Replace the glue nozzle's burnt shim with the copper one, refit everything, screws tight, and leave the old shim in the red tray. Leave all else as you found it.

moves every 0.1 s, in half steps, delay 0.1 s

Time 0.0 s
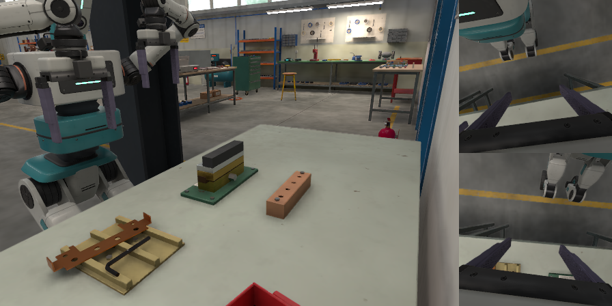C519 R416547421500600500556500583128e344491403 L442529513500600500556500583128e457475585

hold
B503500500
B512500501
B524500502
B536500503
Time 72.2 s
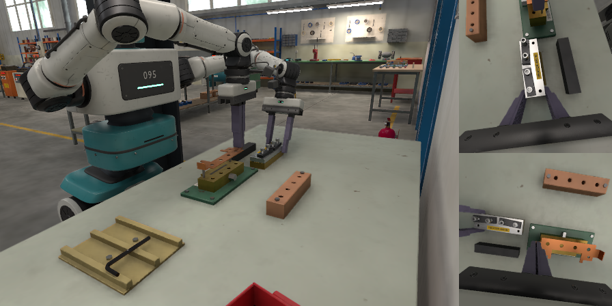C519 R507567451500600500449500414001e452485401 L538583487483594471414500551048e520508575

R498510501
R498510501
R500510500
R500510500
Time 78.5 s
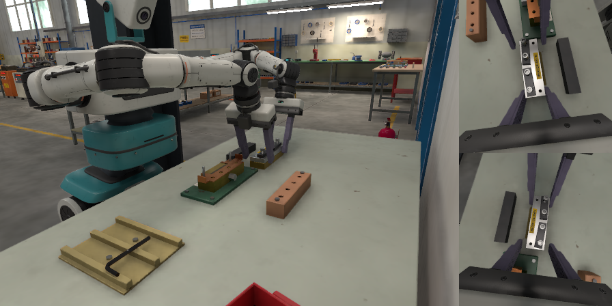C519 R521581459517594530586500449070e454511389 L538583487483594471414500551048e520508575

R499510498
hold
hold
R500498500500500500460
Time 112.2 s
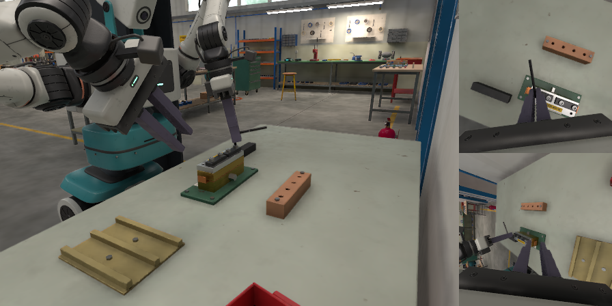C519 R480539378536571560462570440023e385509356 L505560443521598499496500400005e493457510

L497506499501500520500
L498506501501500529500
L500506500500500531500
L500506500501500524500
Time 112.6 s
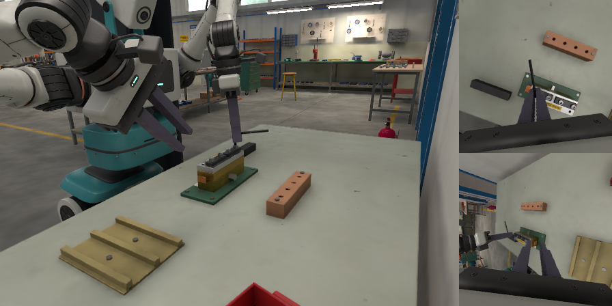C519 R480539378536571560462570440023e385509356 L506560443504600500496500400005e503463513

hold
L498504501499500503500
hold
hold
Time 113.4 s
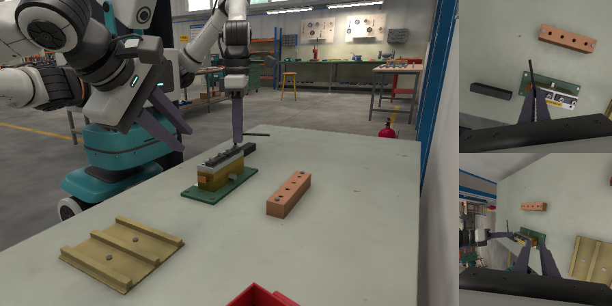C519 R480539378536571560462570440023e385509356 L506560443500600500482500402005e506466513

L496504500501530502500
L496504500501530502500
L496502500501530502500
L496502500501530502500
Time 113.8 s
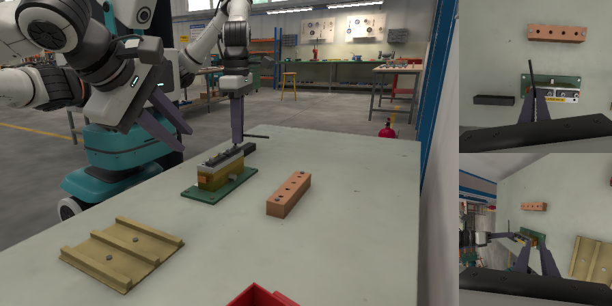C519 R480539378536571560462570440023e385509356 L506560443500600500462500408005e508468513

L496502500501532502500
L496502500501532502500
L496502500501524502500
L496502500501516502500
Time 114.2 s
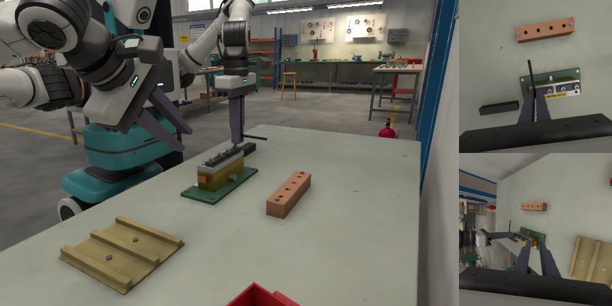C519 R480539378536571560462570440023e385509356 L506560442500600501445500417005e510470513

L496502502501514502500
L500500500500498500500
hold
hold
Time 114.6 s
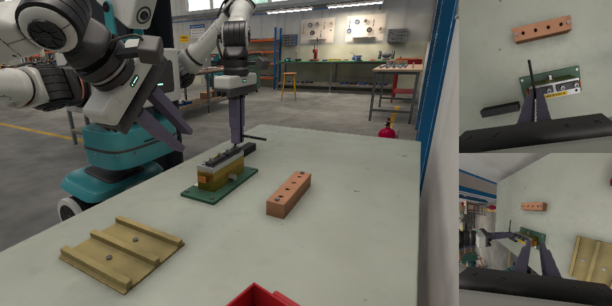C519 R480539378536571560462570440023e385509356 L506560442500600501444501417005e510470513

hold
hold
L500500500500492500500
L500498500500482500500
L500488500
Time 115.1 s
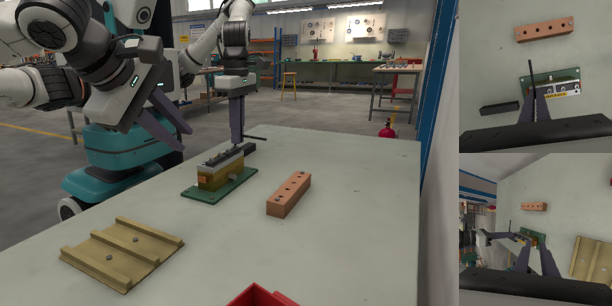C519 R480539378536571560462570440023e385509356 L506560443500600501450501414005e510469513

L499480498499494498500
L495484494499486494500
L491492487499474489500
L489498483497470486500
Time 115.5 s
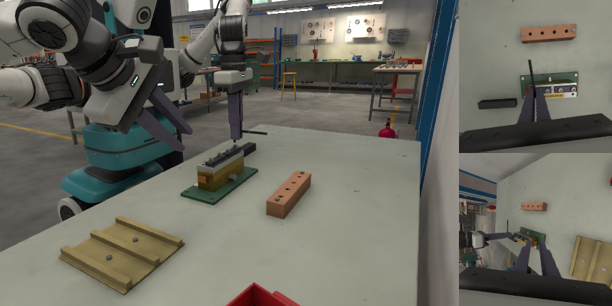C519 R480539378536571560462570440023e385509356 L505557441504600500461502408005e506466512

L488498481496470487500
L489498483496468487500
L489500483496468487500
L489504483496472487500
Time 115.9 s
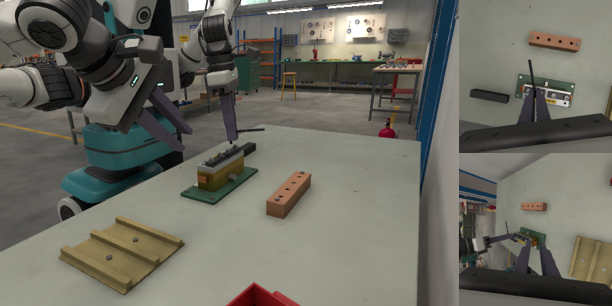C519 R480539378536571560462570440023e385509356 L502557437515599500484502401005e497461507

L490506485495478489500
L496508493496486493500
L499510498
L500510500
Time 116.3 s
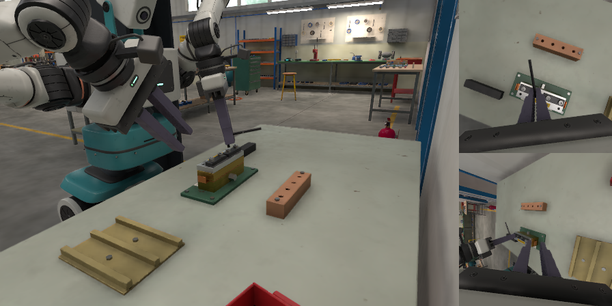C519 R480539378536571560462570440023e385509356 L501559435521598499496500400005e492460503

L498508501
L496504502
L493504504
L496504500
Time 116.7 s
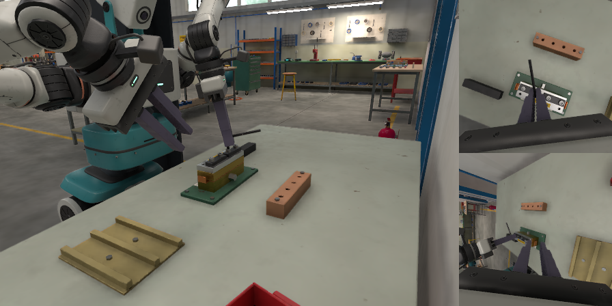C519 R480539378536571560462570440023e385509356 L501560435521598499496500400005e492460503

L494504496500500504500
L496506497501500515500
L499506498502502526500
L500506500500502531500
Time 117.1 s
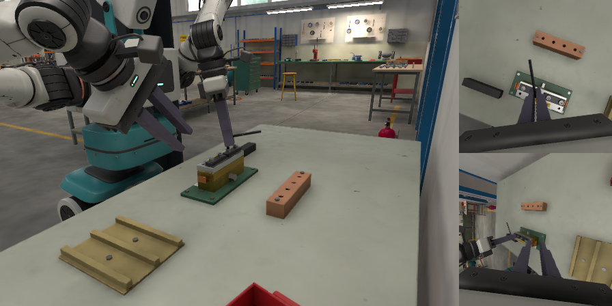C519 R480539378536571560462570440023e385509356 L501560435512599500495501400005e497463504

L502506499501500529500
L502506499500500518500
hold
hold
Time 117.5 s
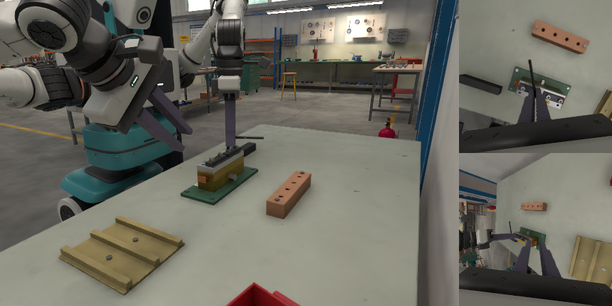C519 R480539378536571560462570440023e385509356 L501560435498600500495500400005e504468506

hold
L499506498500512500500
L499506498500524500500
L499506498500530500500
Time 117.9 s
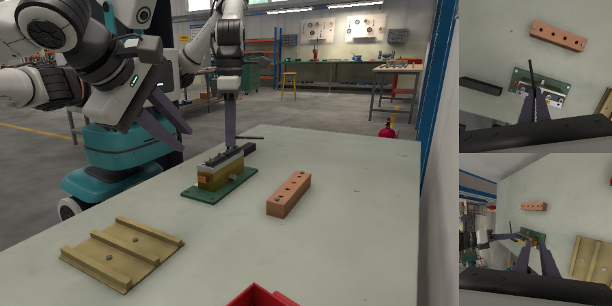C519 R480539378536571560462570440023e385509356 L501560435498600500487500401005e505468506

L499506498500530500500
L499506498500530500500
L499506498500530500500
L499506498500528500500e504506498
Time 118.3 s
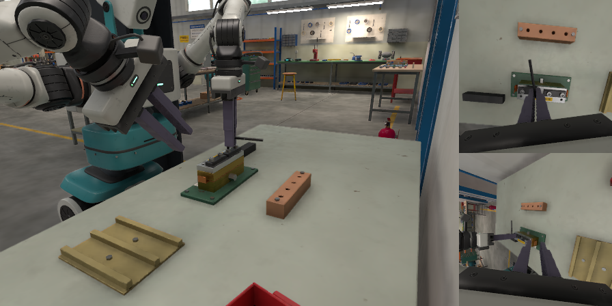C519 R480539378536571560462570440023e385509356 L501560435499600501465500406005e507470506

L499506498500528500500
L499506498500530500500
L499506498500530500500
L499506498499530503500
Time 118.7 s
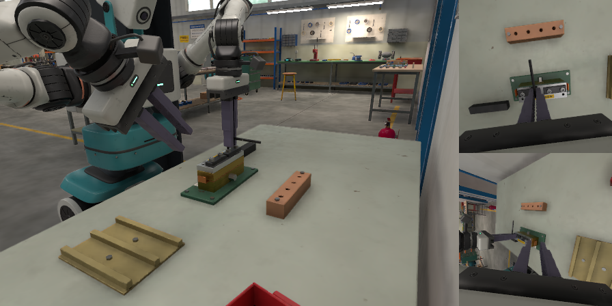C519 R480539378536571560462570440023e385509356 L501560434499600501446501416005e508471505

L499506498499530503500
L499506498500530500500
L499504498500530500500
L497500499500528500500
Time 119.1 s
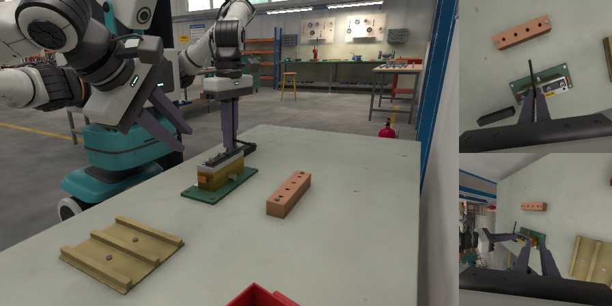C519 R480539378536571560462570440023e385509356 L501561434499600501428500430005e510474505

L499498498500528500500
L499498498500530500500
L499498498500528500500
L500498500500522500500
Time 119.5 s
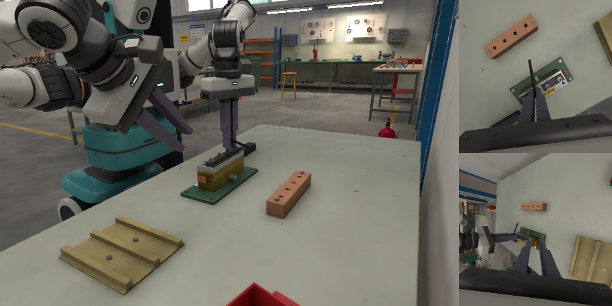C519 R480539378536571560462570440023e385509356 L500561434499600501415500447005e511475505

L500498500500514500500
L500498500500512500500
L500498500502512499500
L500498500502512499500
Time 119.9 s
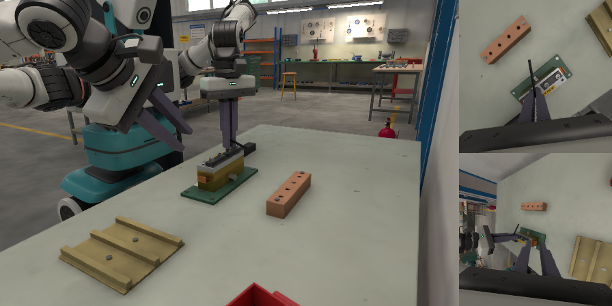C519 R480539378536571560462570440023e385509356 L500561434499600500411500454005e512476506

L500498500502512499500
L500498500503512501500
L500498500503510501500
L500498500502512499500e496496496
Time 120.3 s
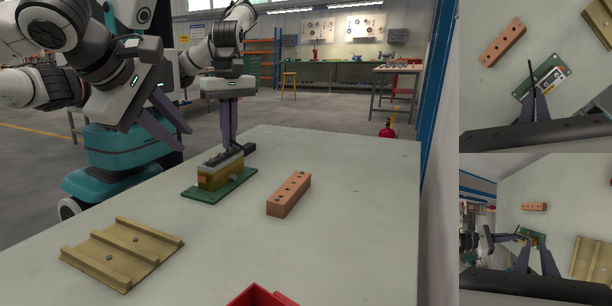C519 R480539378536571560462570440023e385509356 L500561434499600501408499461005e512477506

L500498500502512499500
L500498500502512499500
L500498500502512499500
L500498500502512499500
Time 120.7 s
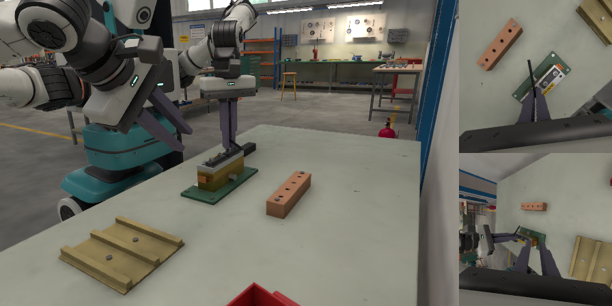C519 R480539378536571560462570440023e385509356 L500561434499600501406500467006e512476505

L500498500502514499500
L500500500500498500500
hold
hold
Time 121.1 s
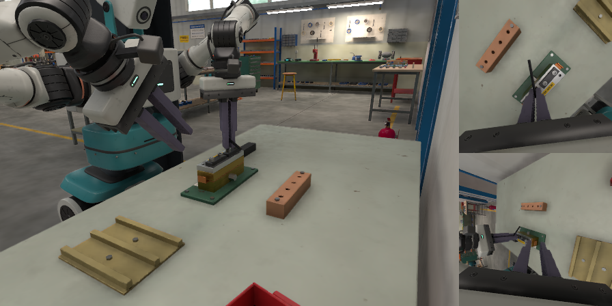C519 R480539378536571560462570440023e385509356 L500561434499600501405499468005e512477506

hold
hold
L500500500500492500500
L500498500500486500500
L500488500500490500500
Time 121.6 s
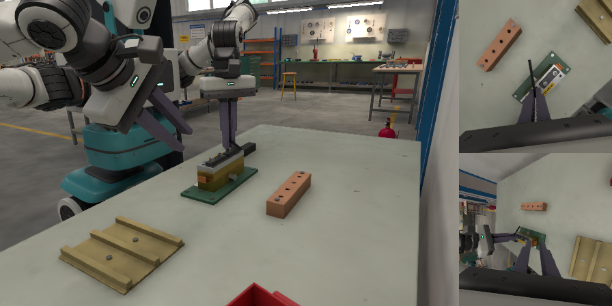C519 R480539378536571560462570440023e385509356 L500561434499600501407499464005e512476506

L499480498500494500500
L496484493496486496500
L491494487491474491500
L489498483490468489500
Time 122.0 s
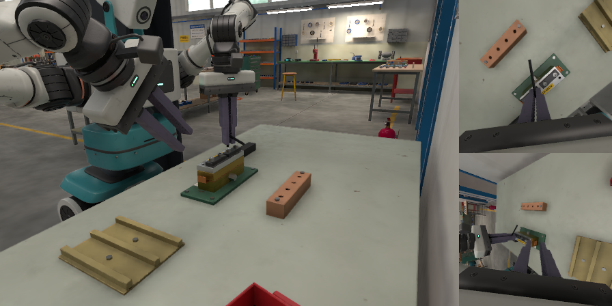C519 R480539378536571560462570440023e385509356 L499558433502600498411501455005e510473506

L488496481490468489500
L491496482488468490500
L491498482487468491500
L492502484487470493500
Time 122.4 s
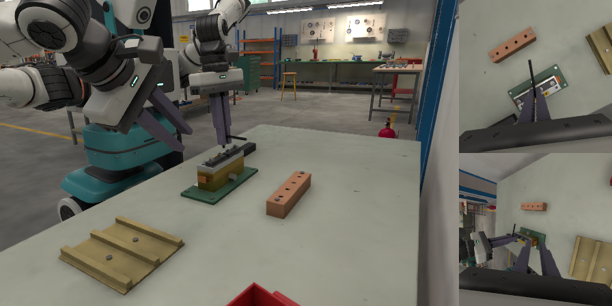C519 R480539378536571560462570440023e385509356 L497557429511599492425503434005e504468505

L490506485488474495500
L494510492
L499510498497496499500
L500510500
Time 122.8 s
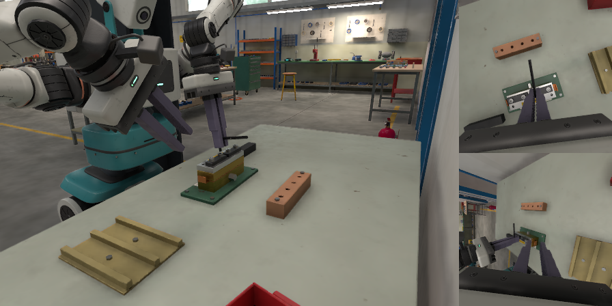C519 R480539378536571560462570440023e385509356 L496559426516598487436500423005e501466503

L500508500
L499504503
L497504508
L494504505e493496499
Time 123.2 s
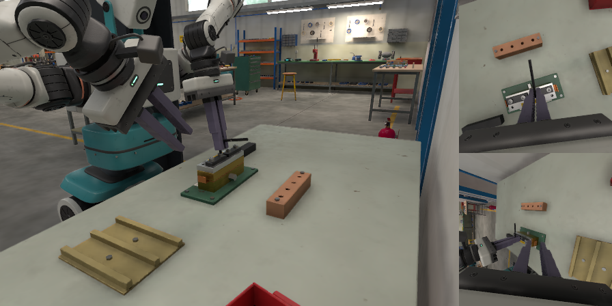C519 R480539378536571560462570440023e385509356 L495559426516598486436500423005e501466504

L494504501504500503500e494500492
L496506500510500511500
L498506501516500519500
L500506500519502524500
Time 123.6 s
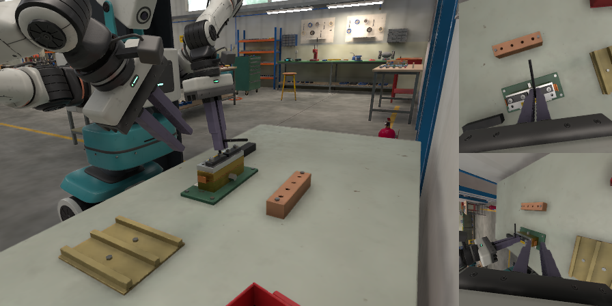C519 R480539378536571560462570440023e385509356 L495560426512599491437500423005e502469501

L502506499518502522500
L500506500511500513500
hold
hold
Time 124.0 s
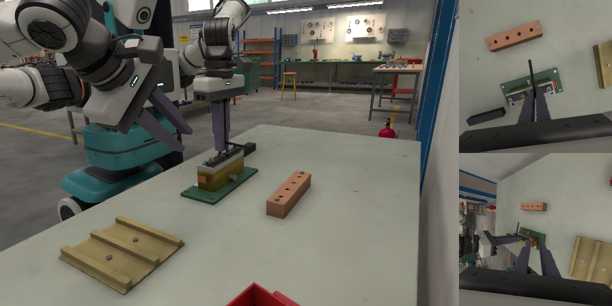C519 R480539378536571560462570440023e385509356 L496560426499600501436500423005e505474498

hold
L500506500501512502500
L499506498501524502500
L499506498500530500500
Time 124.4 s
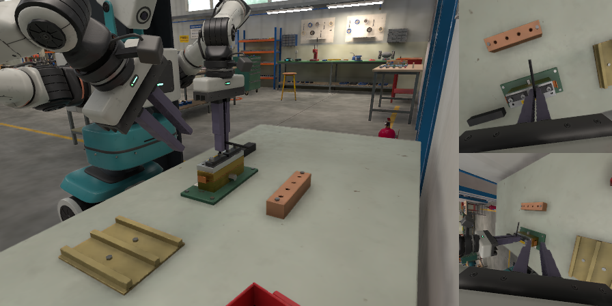C519 R480539378536571560462570440023e385509356 L496560426499600501432500427005e506475497

L499506498500530500500
L499506498500530500500
L499506498500530500500
L500506500500530500500
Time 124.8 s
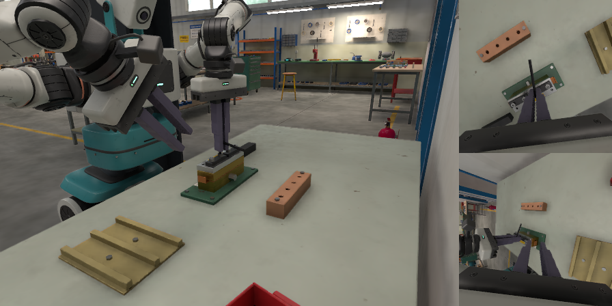C519 R480539378536571560462570440023e385509356 L495560426500600502417501444005e507476497

L500506500498530501500
L500506500498530501500
L500506500500530500500
L500506500502530499500
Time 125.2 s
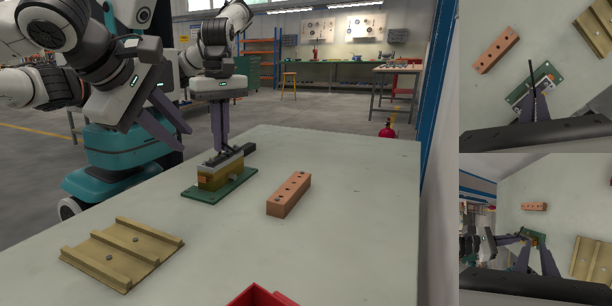C519 R480539378536571560462570440023e385509356 L495560426500600501407500463005e508478497

L500506500500528500500
L500506500500528500500
L500500500500530500500
L500498500500530500500
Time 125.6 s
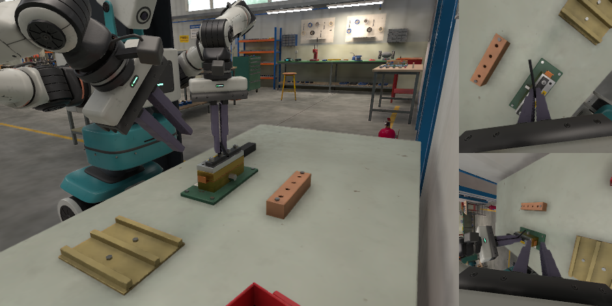C519 R480539378536571560462570440023e385509356 L495561426500600501401500484005e510480497

L500498500500528500500
L500498500500528500500
L500498500500530500500e499500498
L500498500502530499500
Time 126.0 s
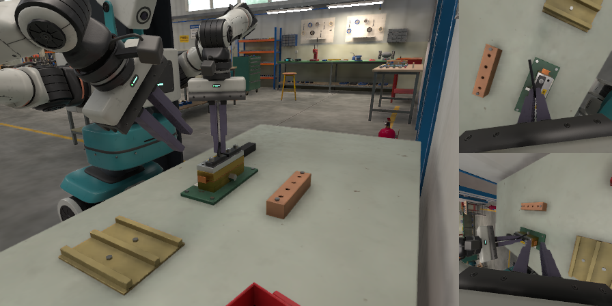C519 R480539378536571560462570440023e385509356 L494561426500600501400500506005e510481497

L500498500502528499500
L500498500500522500500
L500498500500516500500
L500498500502512499500
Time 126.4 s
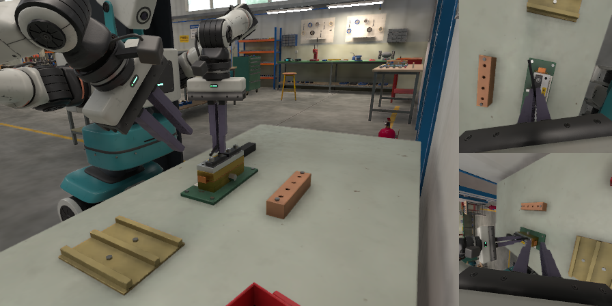C519 R480539378536571560462570440023e385509356 L494561426500600501403500523005e511482497

L500498500502512499500
L500498500500512500500
L500498500500512500500
L500498500501512497500
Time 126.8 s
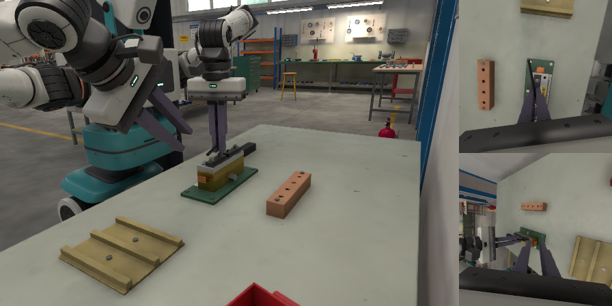C519 R480539378536571560462570440023e385509356 L494561426500600501405499530005e511482497

L500498500501512497500
L500498500500512500500
L500498500500512500500
L500498500500514500500
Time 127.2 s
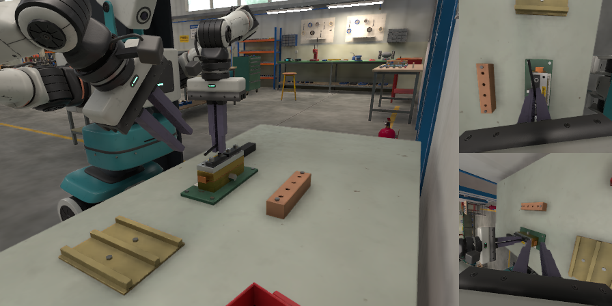C519 R480539378536571560462570440023e385509356 L494561426500600501407499536006e512483497

L500498500501514497500
L500498500501512497500
L500500500500498500500
hold
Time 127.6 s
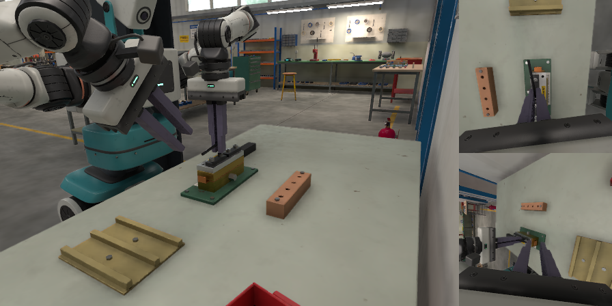C519 R480539378536571560462570440023e385509356 L494561426500600501409500542006e512483497

L500500500500500500500
hold
hold
L500500500500490500500
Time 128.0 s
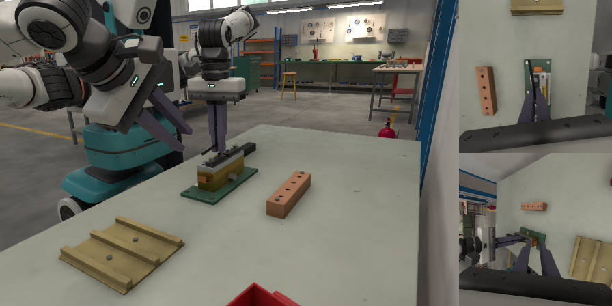C519 R480539378536571560462570440023e385509356 L494561426500600501408500540005e512483497

L502498499500482500500
L500488500500486500500
L499480498500492500500
L496484491494486501500
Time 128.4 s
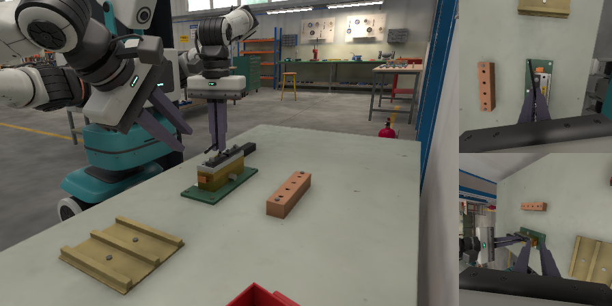C519 R480539378536571560462570440023e385509356 L494558426500600501405500531005e511482497

L490494485488476499500
L489498483486470498500
L491496482485470501500
L493496481483470502500
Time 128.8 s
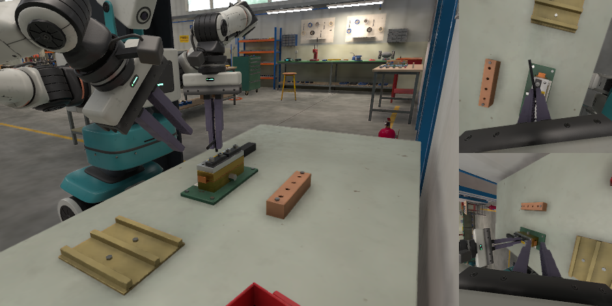C519 R480539378536571560462570440023e385509356 L492557422501600491401502510005e511479500

L490498480486470503500
L489502483486472503500
L492508484487476502500
L496510491492486502500
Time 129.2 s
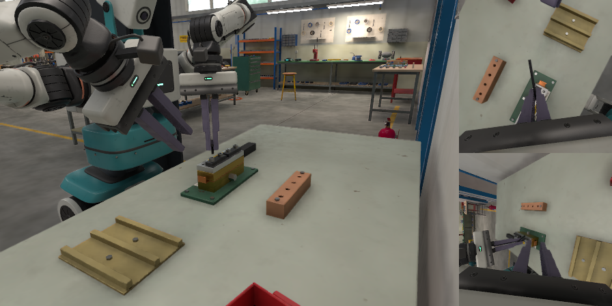C519 R480539378536571560462570440023e385509356 L490558418503598481401500488005e510477501

L498510496
L500510500
L501508502
L502504504
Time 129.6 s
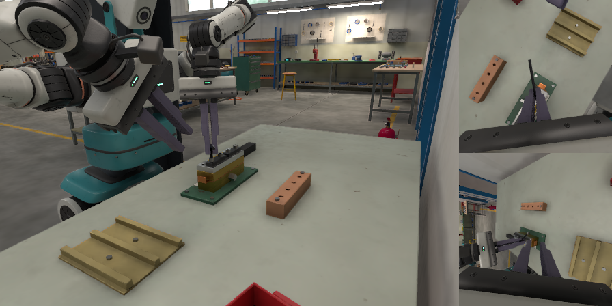C519 R480539378536571560462570440023e385509356 L490559417503598479401500487005e510477501

L502504508
L499504507
L496504504504500500500
L498504501514500502500
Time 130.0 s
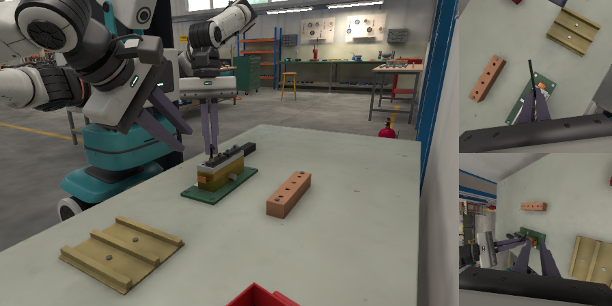C519 R480539378536571560462570440023e385509356 L490560418503598480401500486005e510477501

L500504500524500504500
L502506499529500504500
L501504497526502503500
L499502498516502501500
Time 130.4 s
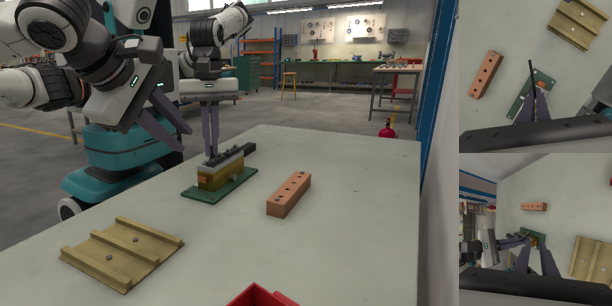C519 R480539378536571560462570440023e385509356 L490561418500600499401500487005e506482491

L500500500504500500500
hold
hold
L500500500500512500500
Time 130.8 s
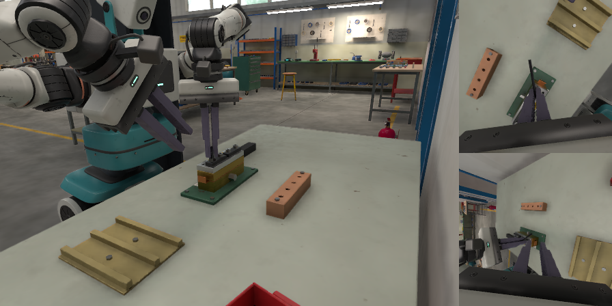C519 R480539378536571560462570440023e385509356 L490561417499600501401500487005e505482489

L498500501500524500500
L498500501500528500500e499500498
L498500501500530500500
L498500501502528499500
